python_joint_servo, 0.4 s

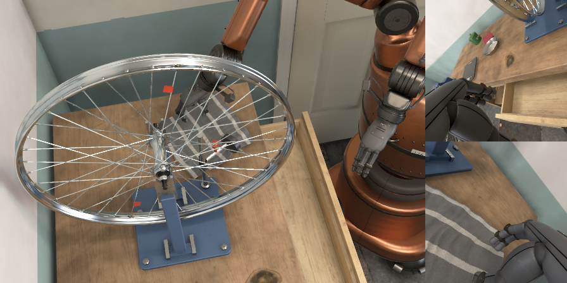R joints 58 41 25 95 73 -21 -92, 479 -534 942, 3 5 -100, 75 -66 -1, 43, tips 13 12 104, 20 67 105, 6 67 105, -8 33 56. L joints -87 53 -65 121 41 13 -3, 427 -43 1090, 0 0 -100, -100 0 0, 81, tips 13 10 103, 18 -89 104, 3 -89 105, -11 -90 102. Torso joints 197. Camera 1194 105 2245, -43 -35 -83, -57 82 -5
right.servo_j([1.021, 0.712, 0.435, 1.651, 1.273, -0.365, -1.601])
right.gripper.move(0.043)
right.move_thumb(0.013, 0.012, 0.104)
right.move_index(0.020, 0.067, 0.105)
right.move_middle(0.006, 0.067, 0.105)
right.move_ring(-0.008, 0.033, 0.056)
left.servo_j([-1.522, 0.919, -1.138, 2.115, 0.723, 0.227, -0.053])
left.gripper.move(0.081)
left.move_thumb(0.013, 0.010, 0.103)
left.move_index(0.018, -0.089, 0.104)
left.move_middle(0.003, -0.089, 0.105)
left.move_ring(-0.011, -0.090, 0.102)
torso.move(0.197)

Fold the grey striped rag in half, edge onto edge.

right.servo_j([1.109, 0.954, 0.648, 1.200, 1.823, -0.450, -2.557])
right.gripper.move(0.042)
right.move_thumb(0.013, 0.011, 0.104)
right.move_ring(-0.008, 0.034, 0.055)
left.servo_j([-1.520, 0.918, -1.136, 2.116, 0.723, 0.225, -0.054])
